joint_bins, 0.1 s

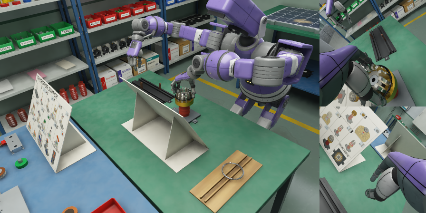R joints 146 96 -93 104 103 -74 -16, 436 -437 203, 0 0 -100, 91 42 0, 11, tips 15 29 124, 15 66 126, 7 44 74, -10 40 66. L joints 141 16 -102 116 91 -40 21, 373 -139 142, 1 -1 -100, -13 99 -1, 79, tips 16 3 124, 21 -91 126, 4 -91 125, -13 -92 122. Torso joints 338. Base. Camera 1094 594 794, -49 -65 -58, -76 64 -7

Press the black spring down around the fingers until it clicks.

128 128 128 128 128 128 128 28 128 128 128 128 128 128 128 128 128 128 128 128 128 128 128 128 128 128 128 163 128 122 128 128 131 128 128 130 128 128 128 128 128 128 128 128
